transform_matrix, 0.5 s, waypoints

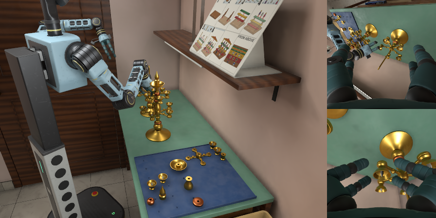R 534 -86 190, 31 4 -95, -13 99 0, 39, tips 19 -27 112, 19 28 112, -19 27 112, -19 -27 112. L 460 201 420, -2 -59 -81, 56 66 -50, 112, tips 19 66 131, 19 -66 131, -19 -66 131, -19 66 131. Base. Camera -369 -1130 782, 63 63 -45, 71 -71 -1
right matrix: -0.942 -0.128 0.309 0.534 -0.121 0.992 0.041 -0.086 -0.312 0.001 -0.950 0.190; gripper: 0.039; thumb: 0.019 -0.027 0.112; index: 0.019 0.028 0.112; middle: -0.019 0.027 0.112; ring: -0.019 -0.027 0.112
left matrix: -0.829 0.559 -0.016 0.460 0.458 0.663 -0.592 0.201 -0.320 -0.498 -0.806 0.420; gripper: 0.112; thumb: 0.019 0.066 0.131; index: 0.019 -0.066 0.131; middle: -0.019 -0.066 0.131; ring: -0.019 0.066 0.131
base: 0.000 0.000 0.000

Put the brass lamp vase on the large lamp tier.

right matrix: -0.944 -0.128 0.303 0.518 -0.121 0.992 0.040 -0.088 -0.306 0.001 -0.952 0.204; middle: -0.019 0.026 0.112
left matrix: -0.829 0.559 -0.015 0.460 0.459 0.664 -0.590 0.201 -0.320 -0.496 -0.807 0.420
